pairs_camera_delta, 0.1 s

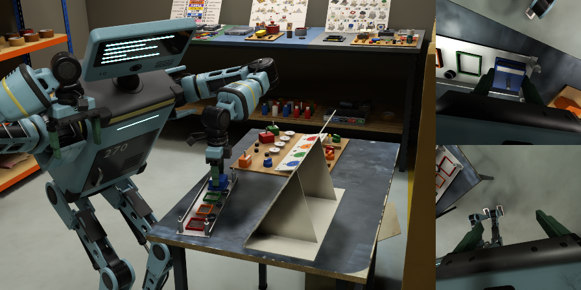R -362 4 1368, 4 93 37, -67 30 -67, 110. L 1 108 1723, 3 93 37, 25 -37 89, 55. Base. Camera 776, -4 -93 -37

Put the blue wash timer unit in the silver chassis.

L: position x=+0 y=+2 z=+1 rotation rx=-0.1 ry=+0.0 rz=+0.0 grip=-10 | base forward=+0 left=+0 turn_left=+0.0
